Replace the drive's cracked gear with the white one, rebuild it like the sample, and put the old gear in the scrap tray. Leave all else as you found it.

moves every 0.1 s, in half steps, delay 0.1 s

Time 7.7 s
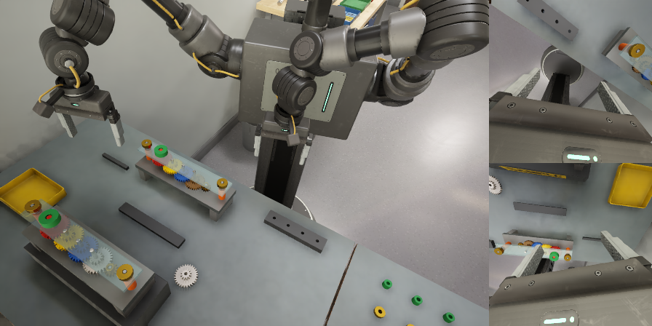C548 R419632384500600500402500518110e422548447 L531649394500600500402500518110e587549380

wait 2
R497500503
R493498507499504499500
R488498511496506496500
R483498517494508494500
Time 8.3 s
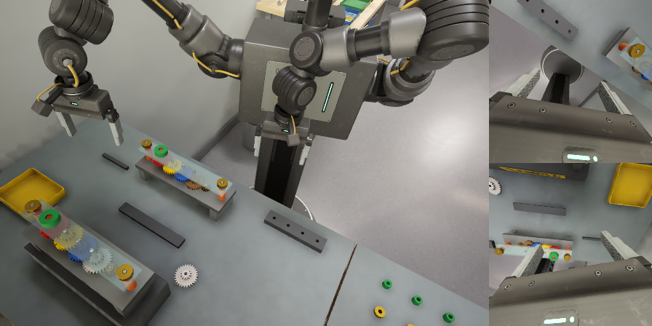C548 R419632385501600499402501519110e421548448 L531649394500600500402500518110e587550380

R478498521493508496500e485506536
R477500525492510494500e485508542
R477502528492512491500e481514549
R475506529492514489500e475522555
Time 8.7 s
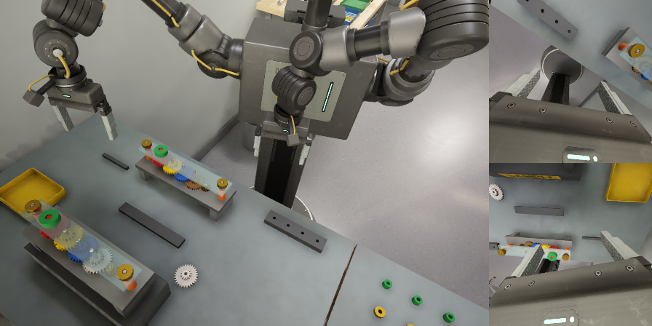C548 R414632390506600493404507526110e417551458 L531649394500600500402500518110e587550380

R473508532490516487500e471528559
R474514533489516486500e469534563
R480520534486514483500e468544564
R487526529488514481500e468552564
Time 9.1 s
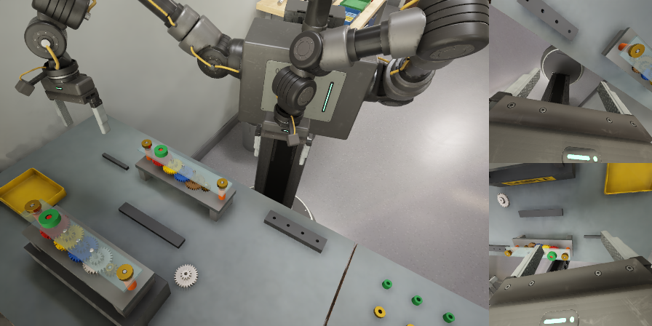C548 R408635396515598484409520536110e410558471 L531649394500600500402500518110e587550380

R492532527488514479500e465560562
R498538521488512476500e465566556
R508542514486510474500e464576552
R520546506486506471500e464586543
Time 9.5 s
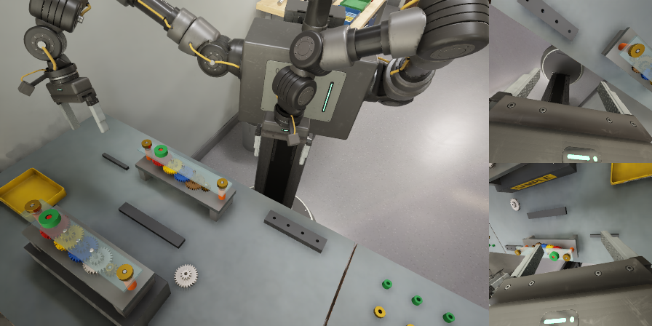C548 R408643401529592473417538541110e403572483 L531649394500600500402500518110e587549380

R531548495485504470500
R543550481485500467500e464604515
R559550460485498464500e462616495
R576544441487494463500e462622470
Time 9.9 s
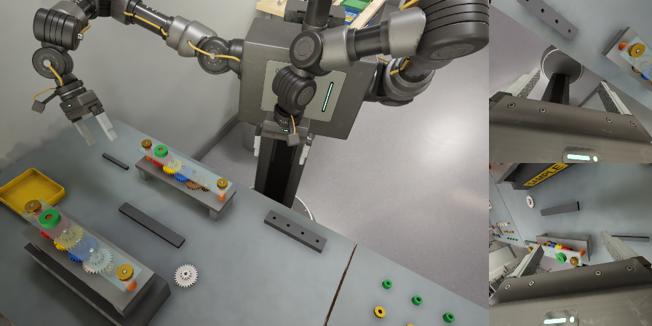C548 R415652399546581464427558537110e398587487 L531649394500600500402500518110e587550380

R593536427488490462500e467622446
R609524420489486463500e476616423
R620512417489480469500e483602408
R633502422491472473500e495584388
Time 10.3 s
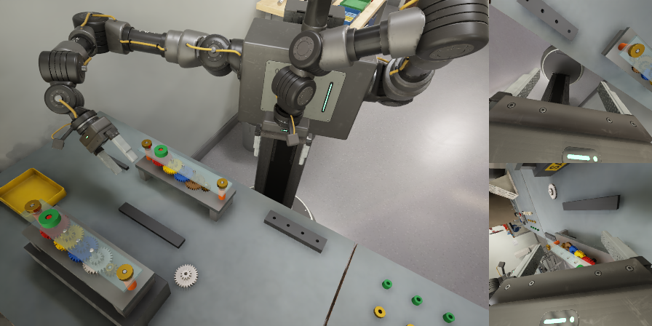C548 R434658384568563463443578526110e391612477 L531649394500600500402500518110e587550380

R640490429491468479500e502564376
R643482438492466486500e512542369
R642474449493464493500e524522366
R646466459493462498500e532500358
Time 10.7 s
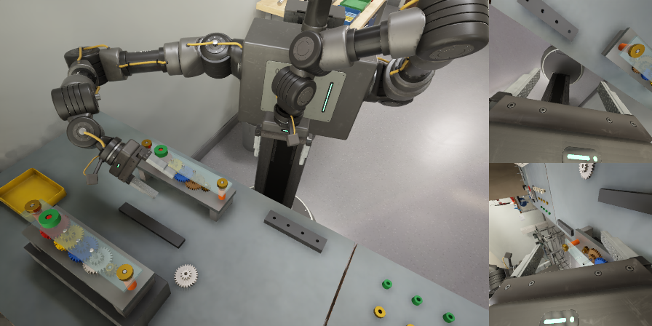C548 R467656368584550480450586507110e393627445 L531649394500600500402500518110e587550380

R645464472493460504500e544478364
R638466484494460508500e551458368
R629468493494462514500e560444375
R615474501493466521500e566428390
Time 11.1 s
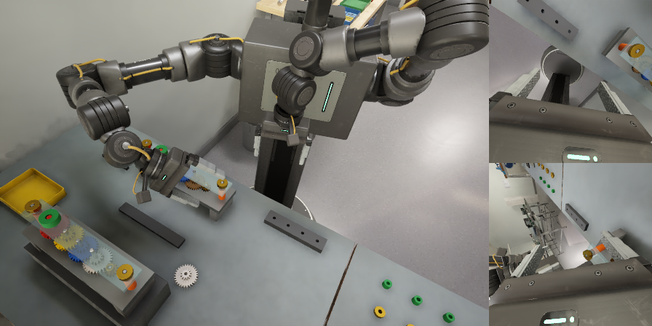C548 R495649364584555502446583488110e403620417 L531649394500600500402500518110e587549380

R602478508491468525500e570416402
R585486513491470528500e569410419
R559500518488474534500e572404439
R529514519485476539500e566408456
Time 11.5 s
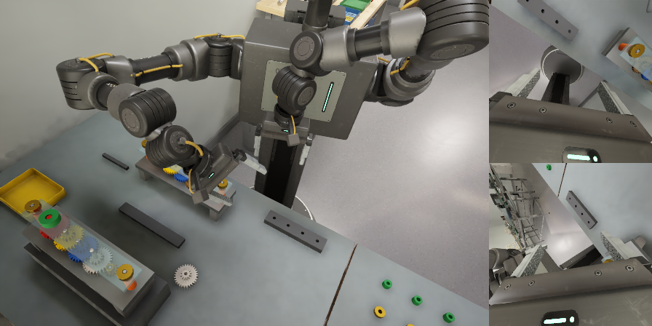C548 R512646365572568514437572473110e414606402 L531649394500600500402500518110e587549380

R505520517484478544500e564408469
R491520511484480544500e563410479
R481516507484484544500e562412487
R474510502485486542500e559416495
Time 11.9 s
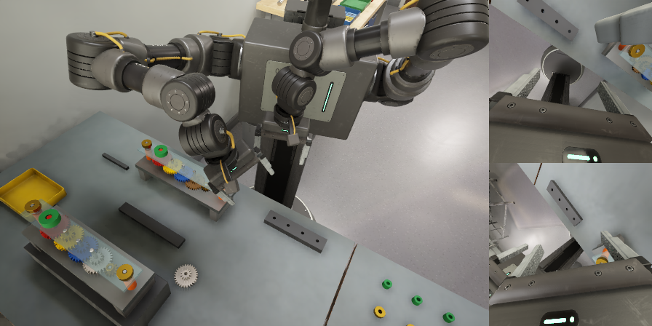C548 R513650368546588514424547455110e427587395 L531649394500600500402500518110e587549380

R469506499485488539500e557424501
R465502498487490535500e551434504
R466498497488492531500e545442507
R468494495488494528500e541450508
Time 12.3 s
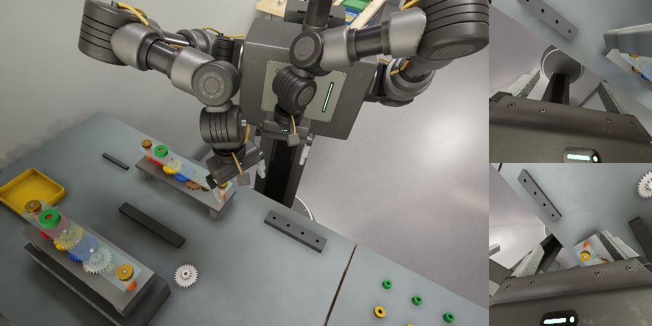C548 R506651368517598506419518445110e441569395 L531649394500600500402500518110e587549380

R470494495490494524500e537458509
R476494495493496521500e531466509
R482494495495498515500e525474506
R486494497497498511500e517482506
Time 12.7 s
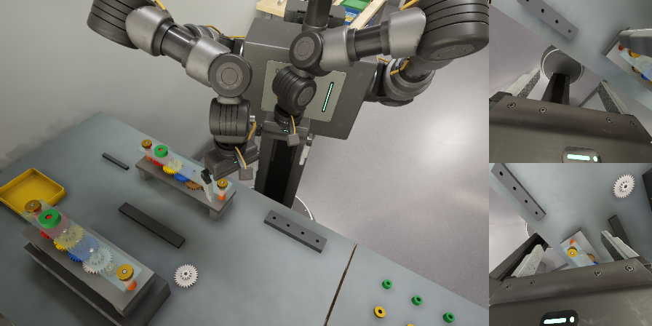C548 R501650367504600501419504442110e446563397 L531649394500600500402500518110e587550380

R490496498497500506500
hold
hold
hold
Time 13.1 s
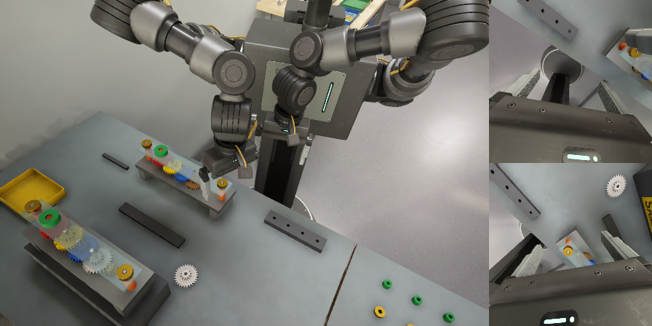C548 R499649367500600500419500442110e448561398 L531649394500600500402500518110e587550380

L503500497500498500460
L512500489500494500460
L523500478500486500460
L538500461500476500500
L549500447500468500465
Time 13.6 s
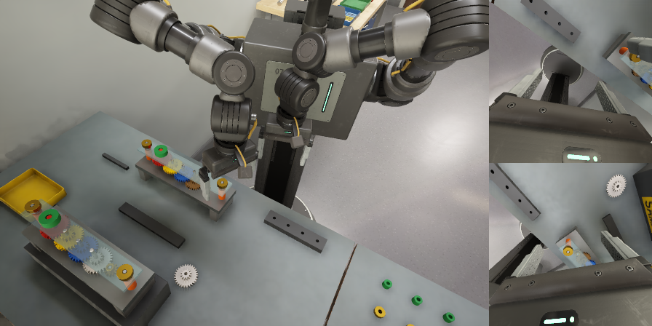C548 R499649367500600500419500442110e448561398 L533649392500600500401500513094e590550379

L558502439500462500500
L559502437500462500500
L559500437499462499500
L558500439499462499500
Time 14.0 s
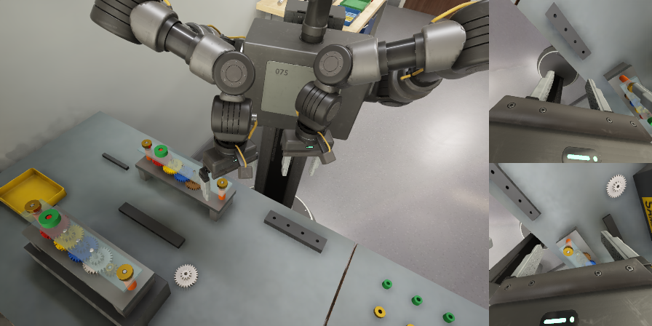C548 R499649367500600500419500442110e448561398 L544649380499600500401499488059e602552374

L558500439500460500500e558506491
L558500439500462500500
L559500437500462500500
L555500442499464499500
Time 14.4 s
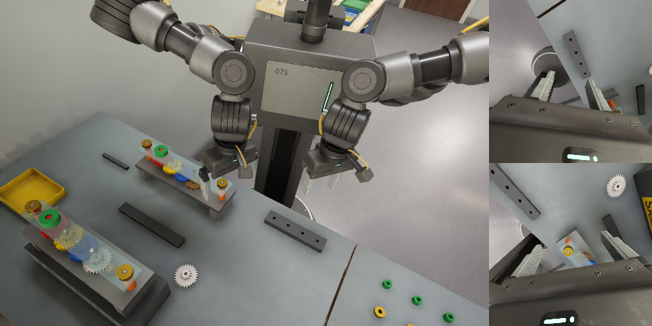C548 R499649367500600500419500442110e448561398 L556649367499600500408500461059e615553371

L543500453499470499500
L530500468499480499500
L514500483500490500500
L506500494500496500500
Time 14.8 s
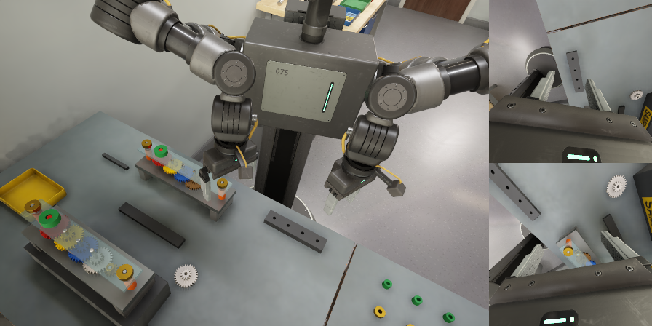C548 R499649367500600500419500442110e448561398 L566649357500600500418500443059e623556370

L500500500
hold
hold
hold
B500500502
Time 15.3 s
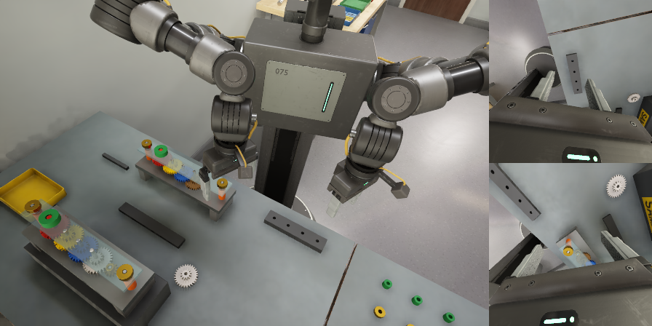C548 R499649367500600500419500442110e448561398 L566649356500600500419500441059e624556370

B500500509
B500500519
B500500529
R504500499 B500500539
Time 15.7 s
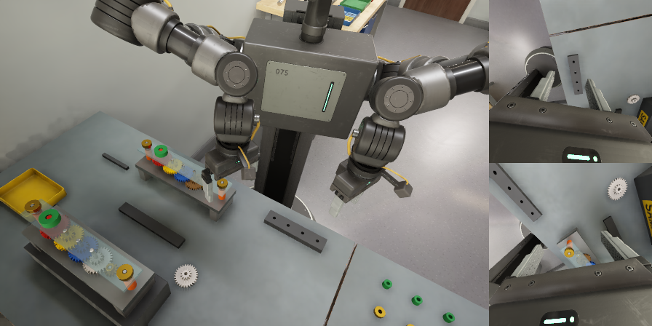C548 R503649365500600500421500439110e451561393 L570649357500600500421500438059e628556373

L504500501 B500500548
R503500500 B500500556
R501500501500498500500 L503500500 B500500563
R501498501 B500500570
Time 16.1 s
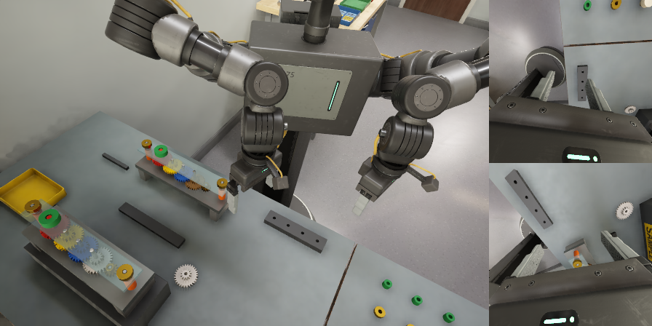C548 R519649359500600500430500428110e465561378 L586649360500600500431500428059e643556386

R503498500 B500500576
L501500501 B500500580
B500500584
R501500501 B500500583
